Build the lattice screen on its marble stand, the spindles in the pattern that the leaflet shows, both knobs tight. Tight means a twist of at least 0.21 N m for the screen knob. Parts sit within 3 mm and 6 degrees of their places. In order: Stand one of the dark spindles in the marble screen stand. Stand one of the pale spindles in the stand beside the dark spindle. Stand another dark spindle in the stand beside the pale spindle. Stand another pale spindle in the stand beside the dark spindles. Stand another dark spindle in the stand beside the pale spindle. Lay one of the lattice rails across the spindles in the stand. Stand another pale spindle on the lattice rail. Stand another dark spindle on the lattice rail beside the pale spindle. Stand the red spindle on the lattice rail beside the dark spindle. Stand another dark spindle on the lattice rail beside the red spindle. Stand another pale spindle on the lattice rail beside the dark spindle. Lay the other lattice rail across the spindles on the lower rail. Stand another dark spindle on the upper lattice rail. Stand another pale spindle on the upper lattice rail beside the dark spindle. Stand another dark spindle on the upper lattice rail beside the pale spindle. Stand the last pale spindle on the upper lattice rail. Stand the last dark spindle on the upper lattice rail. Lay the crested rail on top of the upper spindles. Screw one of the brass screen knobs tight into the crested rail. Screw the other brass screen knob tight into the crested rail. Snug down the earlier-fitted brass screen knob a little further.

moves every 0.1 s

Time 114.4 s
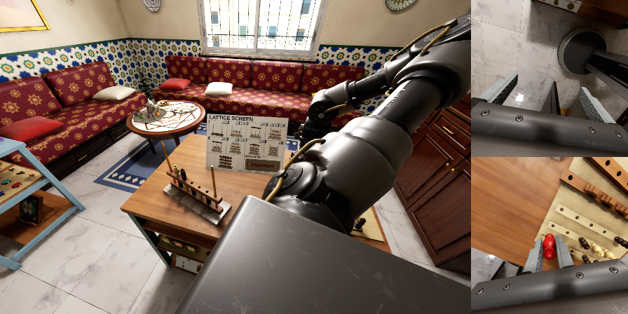C540 R561623365500600500591500541022e595513333 L416594247500600500596500473110e403486197 E438540

R455462489
R452465491
R449469493
R447474496
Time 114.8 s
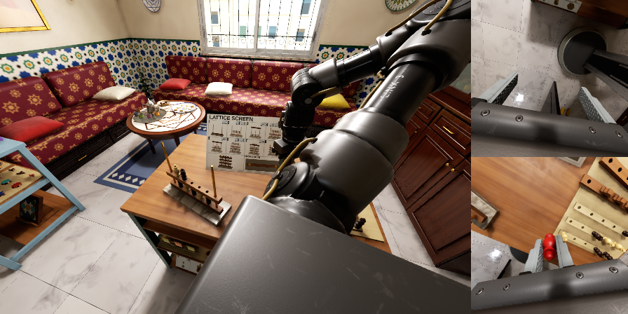C540 R545610362501600500591499541022e588505336 L416594247500600500596500473110e403486197 E438540

R444480499
R441486502
R441494505
R439500508
